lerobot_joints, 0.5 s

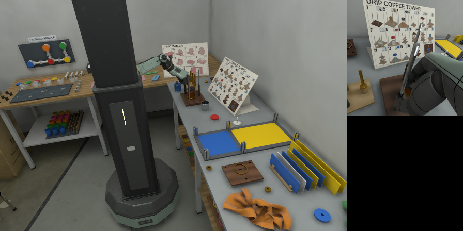R joints 55 -4 98 -33 -66 88, 288 -450 127, 30 -24 -92, -63 -78 0, 15, tips 20 32 148, 20 80 150, 8 52 89, -13 48 80. Torso joints 798. Base. Camera -1309 -132 885, 83 -11 -54, -17 -98 -7
{"j1.pos": 54.8, "j2.pos": -4.0, "j3.pos": 98.4, "j4.pos": -32.5, "j5.pos": -66.5, "j6.pos": 87.7, "grip.pos": 13, "thumb_x.pos": 19.8, "thumb_y.pos": 32.2, "thumb_z.pos": 148.2, "index_x.pos": 20.2, "index_y.pos": 80.1, "index_z.pos": 150.0, "middle_x.pos": 7.6, "middle_y.pos": 51.8, "middle_z.pos": 88.8, "ring_x.pos": -13.3, "ring_y.pos": 48.3, "ring_z.pos": 79.5, "t1.pos": 797.8, "forward.pos": 0.0, "left.pos": 0.0, "turn_left.pos": 0.0}

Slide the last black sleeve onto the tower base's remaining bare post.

{"j1.pos": 55.2, "j2.pos": -3.3, "j3.pos": 114.2, "j4.pos": -29.7, "j5.pos": -80.5, "j6.pos": 78.5, "grip.pos": 13, "thumb_x.pos": 19.8, "thumb_y.pos": 32.0, "thumb_z.pos": 148.2, "index_x.pos": 20.0, "index_y.pos": 79.6, "index_z.pos": 149.9, "middle_x.pos": 7.4, "middle_y.pos": 52.0, "middle_z.pos": 89.4, "ring_x.pos": -13.3, "ring_y.pos": 48.9, "ring_z.pos": 79.8, "t1.pos": 797.7, "forward.pos": -0.1, "left.pos": 0.0, "turn_left.pos": 0.0}
